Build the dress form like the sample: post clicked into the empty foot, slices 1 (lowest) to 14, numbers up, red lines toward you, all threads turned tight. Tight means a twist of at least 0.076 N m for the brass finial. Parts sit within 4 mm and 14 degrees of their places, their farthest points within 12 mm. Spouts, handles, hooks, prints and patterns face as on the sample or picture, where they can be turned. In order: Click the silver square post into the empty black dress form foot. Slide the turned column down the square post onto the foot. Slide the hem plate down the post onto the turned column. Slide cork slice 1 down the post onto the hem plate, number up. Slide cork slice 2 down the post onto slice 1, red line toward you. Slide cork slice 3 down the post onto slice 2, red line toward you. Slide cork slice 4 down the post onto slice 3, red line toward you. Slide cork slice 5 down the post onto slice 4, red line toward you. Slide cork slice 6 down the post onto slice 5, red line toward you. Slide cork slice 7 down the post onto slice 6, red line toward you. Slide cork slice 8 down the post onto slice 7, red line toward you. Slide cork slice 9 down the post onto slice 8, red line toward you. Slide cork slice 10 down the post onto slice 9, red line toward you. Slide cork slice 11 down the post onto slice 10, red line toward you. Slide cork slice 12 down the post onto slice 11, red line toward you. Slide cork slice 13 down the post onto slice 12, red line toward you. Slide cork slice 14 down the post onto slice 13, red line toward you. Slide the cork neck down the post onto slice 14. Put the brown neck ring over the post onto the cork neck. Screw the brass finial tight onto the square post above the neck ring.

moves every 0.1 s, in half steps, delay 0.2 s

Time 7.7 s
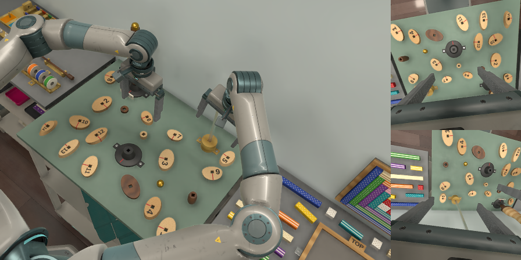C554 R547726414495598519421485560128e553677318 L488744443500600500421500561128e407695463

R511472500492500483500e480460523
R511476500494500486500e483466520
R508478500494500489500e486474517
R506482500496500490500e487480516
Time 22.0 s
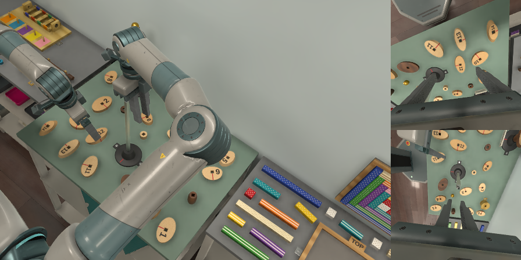C554 R492729419511599491561500579027e526651351 L443768437520596517434500575118e361706475

R575596442527512533500
R574596444528512534500
R574596444530512533500e581610355
R572596445530512533500e567610349
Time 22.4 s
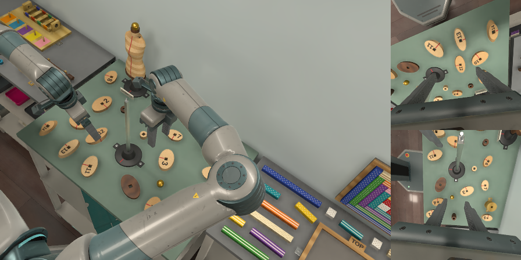C554 R505743410495600504566500575051e544664331 L443768437520596517434500575118e361706475

R572596445531512531500
R574596444530512530500
R575594445530512527500
R574592446528512526500
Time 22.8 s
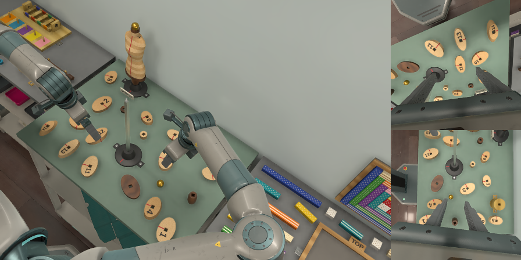C554 R517758402478595521570501571051e556681307 L443768437520596517434500575118e361706475

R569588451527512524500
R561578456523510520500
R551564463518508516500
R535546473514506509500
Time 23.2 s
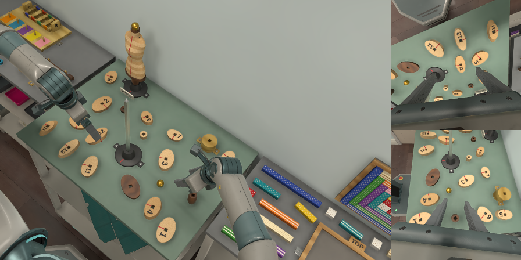C554 R528773394466586537575501567051e559698285 L443768437520596517434500575118e361706475

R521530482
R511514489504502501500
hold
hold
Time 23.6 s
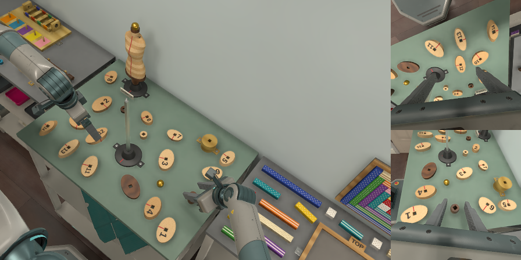C554 R535782389462580546577500564051e558705275 L443768437520596517434500575118e361706475

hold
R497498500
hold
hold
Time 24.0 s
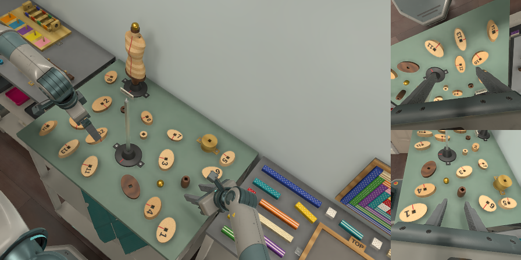C554 R536783388462580546577500564051e558706274 L443768437520596517434500575118e361706475

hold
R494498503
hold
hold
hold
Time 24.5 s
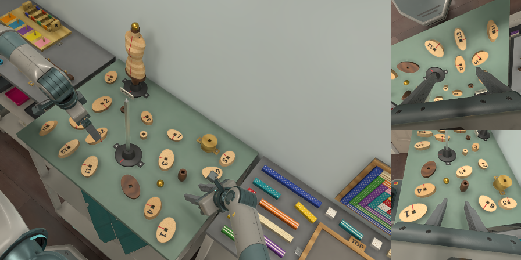C554 R536783388462580546577500564051e558706275 L443768437520596517434500575118e361706475

hold
R494490506e504492513
R490480516500498500500e503490523
R480464537500496500500e506480540
R473456558500494500500 L497500500
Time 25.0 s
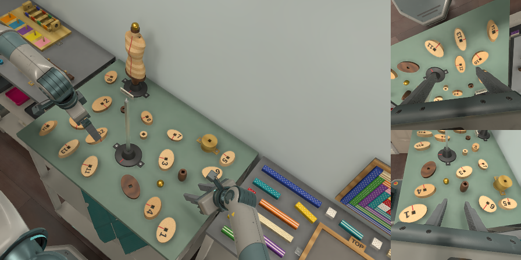C554 R535782389462580546577500564051e558705276 L443768437520596517434500575118e361706475

R464468578500494500500
R460488590500494500500
R462514583500494500500
R467528569
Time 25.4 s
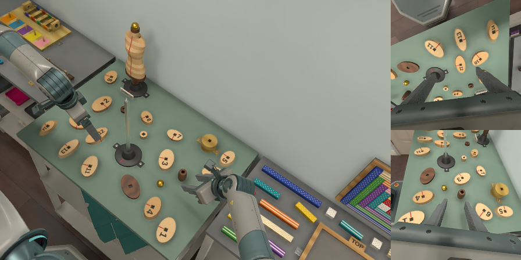C554 R532777396460580545575500566051e559703283 L443768437520596517434500575118e361706475

R476532547500496500500
R484524530
R490514516
hold
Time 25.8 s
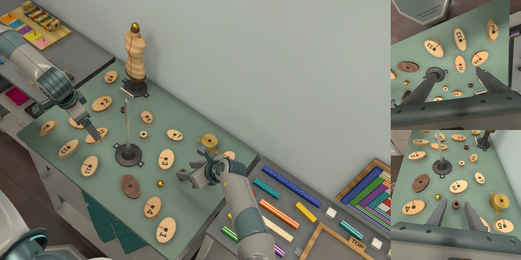C554 R528781408459580544573501568051e560704296 L443768437520596517434500575118e361706475

hold
hold
hold
hold
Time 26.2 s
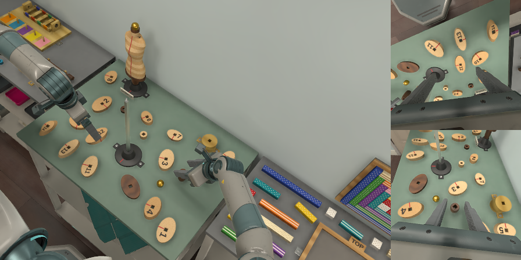C554 R526783410459580544573501568051e560705299 L443768437520596517434500575118e361706475

hold
R500498497
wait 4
R499510499
R497524497
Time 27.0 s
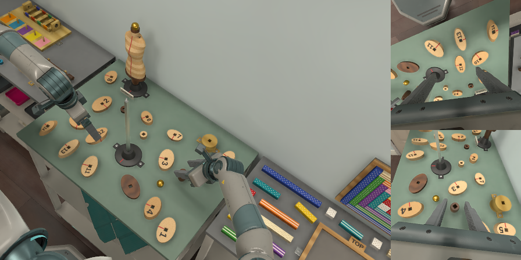C554 R527783410459580544573501568051e560705298 L443768437520596517434500575118e361706475

R497546497501500499500
R497560497e499530516
R497560497e499528513
R497548500e499520516
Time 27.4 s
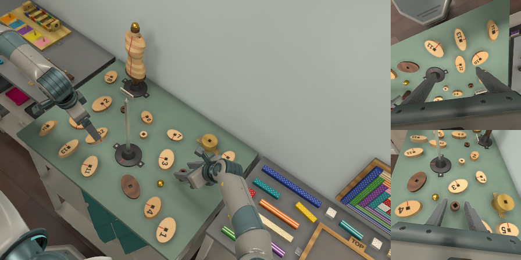C554 R527787410459580544573500568051e560707299 L443768437520596517434500575118e361706475

R496532499
hold
R499504499
hold
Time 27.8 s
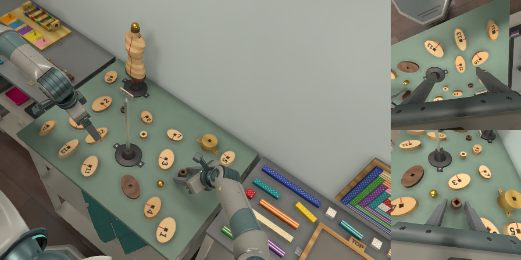C554 R527795410459580544573500568051e559710300 L443768437520596517434500575118e361706475

R499498499500500500475
hold
hold
hold
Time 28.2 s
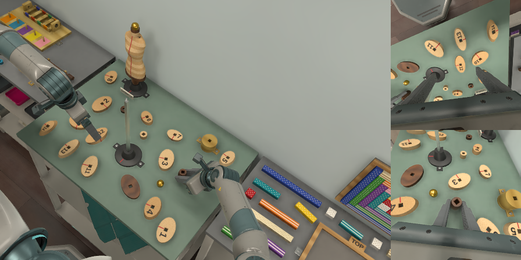C554 R527795410459580544573500568031e559711300 L443768437520596517434500575118e361706475

R499496499
R497484500
R497466500500502500500
R489432503500506500500
R479402507500510500500
R466378514500516500500
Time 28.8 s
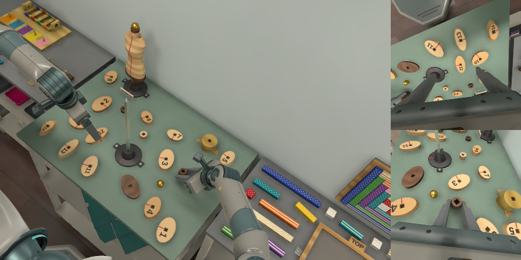C554 R527793410459580544573500568031e559710300 L443768437520596517434500575118e361706475

R455366517500520500500e497420497
R448360521500524500500
R442360521500526500500
R439360524500526500500
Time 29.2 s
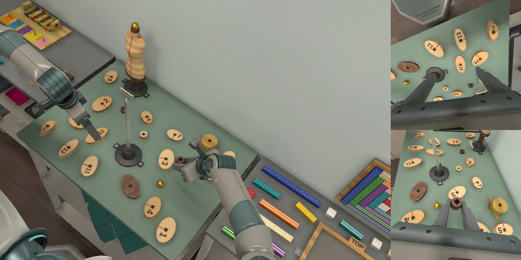C554 R522775412463580548579500561031e559701298 L443768437520596517434500575118e361706475

R436360524500528500500e484410521
R436362524500528500500e479404527
R436362524500530500500e474400531
R435362525500528500500e469398534
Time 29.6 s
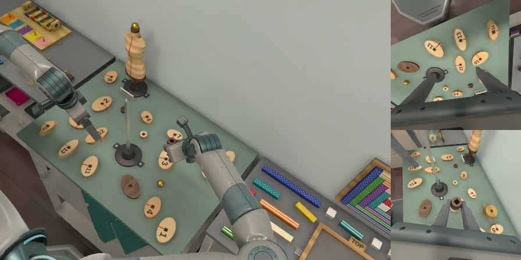C554 R512750416472580553588500547031e557683301 L443768437520596517434500575118e361706475

R433364527501528501500e462398538
R428368527500528500500
R422372530500528500500
R412384534500526500500
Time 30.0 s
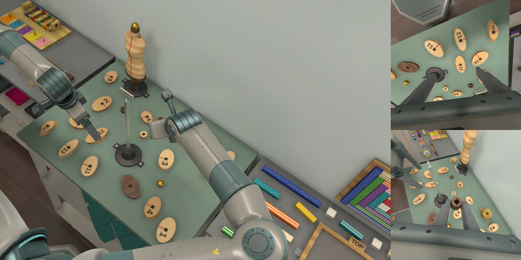C554 R503732420479580556594500535031e553670305 L443768437520596517434500575118e361706475

R404398537501524501500e433400569
R402428538501520501500e432412573
R408456535501518501500
R426482528
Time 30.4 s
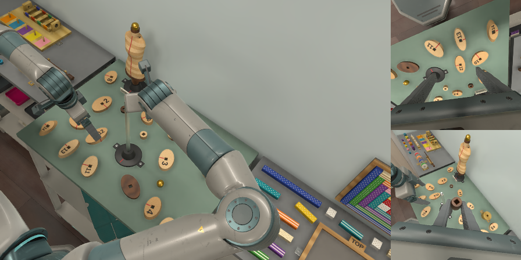C554 R488713427488580559598500520031e542650316 L443768437520596517434500575118e361706475

R448496518
R470502510500504500500
hold
hold
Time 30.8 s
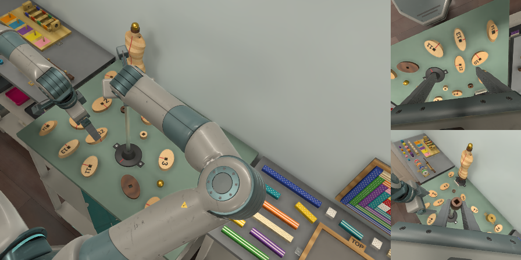C554 R479711431491580559599500515031e536644323 L443768437520596517434500575118e361706475

hold
hold
R500506497
R499516496500498500500
R499526496
